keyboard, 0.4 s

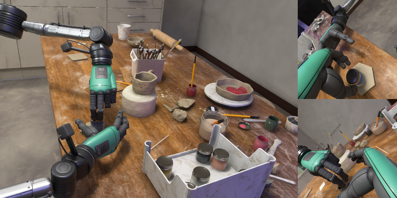R -97 413 611, -29 6 95, 95 -8 30, 96, tips 15 -12 123, 22 105 124, 4 106 125, -12 107 122, -28 103 103. L -118 432 679, 1 100 0, -17 0 99, 50, tips 15 -16 124, 24 -81 125, 6 -81 125, -10 -40 65, -21 -39 59. Camera 506, 4 49 87, 100 -9 0

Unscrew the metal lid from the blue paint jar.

L> f15 s1 z4 thumb 0 4 0 ring 0 0 1
